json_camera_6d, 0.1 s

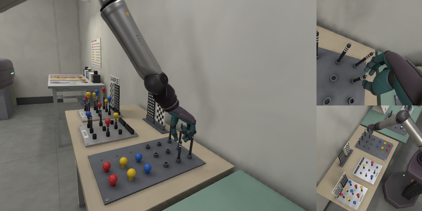R 85 121 603, -8 96 27, 97 1 23, 18, tips 15 31 124, 24 64 125, 6 64 125, -10 40 66, -22 39 60. Base. Camera 1208, 8 -96 -27
{"arm": {"position": [0.085, 0.121, 0.603], "rotation": [-0.216, -0.283, 0.935, 0.973, 0.012, 0.228], "gripper": 0.018, "thumb": [0.015, 0.031, 0.124], "index": [0.024, 0.064, 0.125], "middle": [0.006, 0.064, 0.125], "ring": [-0.010, 0.040, 0.066], "little": [-0.022, 0.039, 0.060]}, "base": [0.000, 0.000, 0.000]}

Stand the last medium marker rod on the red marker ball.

{"arm": {"position": [0.082, 0.149, 0.612], "rotation": [-0.216, -0.282, 0.935, 0.974, 0.010, 0.228], "gripper": 0.013, "thumb": [0.015, 0.033, 0.124], "index": [0.024, 0.061, 0.125], "middle": [0.006, 0.062, 0.125], "ring": [-0.011, 0.040, 0.066], "little": [-0.021, 0.039, 0.060]}, "base": [0.000, 0.000, 0.000]}
